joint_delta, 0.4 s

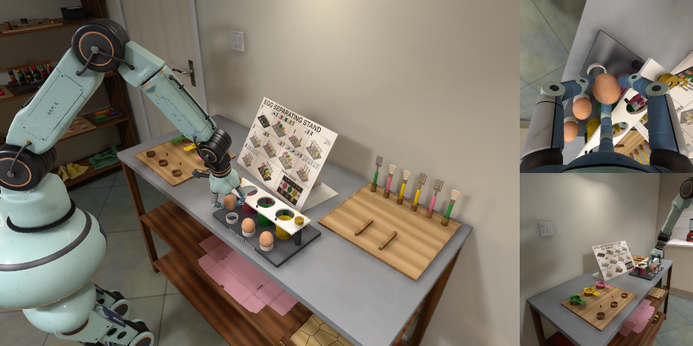R joints 38 35 108 36 32 -67, 429 -263 916, 24 14 -96, 97 -5 24, 39, tips 0 -28 147, 24 14 146, -23 14 146. Torso joints 309. Base. Camera -95 -953 1596, 58 60 -55, 71 -70 -2

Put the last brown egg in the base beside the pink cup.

R501522499515477481485t500506498i494496498m504497499 B500500500
